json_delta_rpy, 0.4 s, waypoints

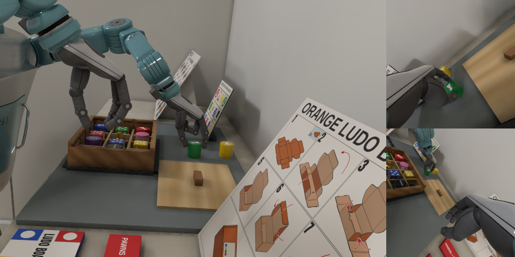R 456 -320 185, 0 -1 -100, 94 34 0, 22, tips 15 29 124, 21 65 125, 4 65 125. L 642 10 53, 0 0 -100, -99 -13 0, 9, tips 16 -44 123, 22 -96 125, 5 -40 64. Base. Camera 557 -915 347, 10 96 -26, 99 -8 10

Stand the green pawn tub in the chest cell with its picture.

{"right": {"position": {"x": 0.2, "y": 0.2, "z": 0.2}, "thumb": {"thumb_x": 0.1, "thumb_y": -0.1, "thumb_z": 0.0}, "index": {"index_x": 0.0, "index_y": -0.1, "index_z": 0.0}, "middle": {"middle_x": 0.0, "middle_y": 0.4, "middle_z": 0.0}}, "left": {"position": {"x": 0.0, "y": 0.0, "z": 0.1}, "grip": 0.10, "thumb": {"thumb_x": -0.1, "thumb_y": 1.5, "thumb_z": 0.3}, "index": {"index_x": -0.2, "index_y": 1.4, "index_z": 0.1}, "middle": {"middle_x": 0.0, "middle_y": 0.7, "middle_z": 0.4}}, "base": {"forward": -0.1, "left": 0.1, "turn_left": 0.0}}
